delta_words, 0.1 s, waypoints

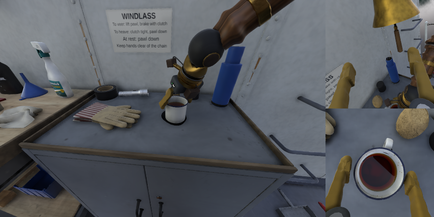R 50 198 360, -19 86 48, 92 0 38, 100. L -4 -216 279, 81 7 58, 57 5 -82, 100. Camera 277, 0 54 84, 100 0 0

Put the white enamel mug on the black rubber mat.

R right 4 up 18 near 9 cw 1 L right 0 tipaway 0
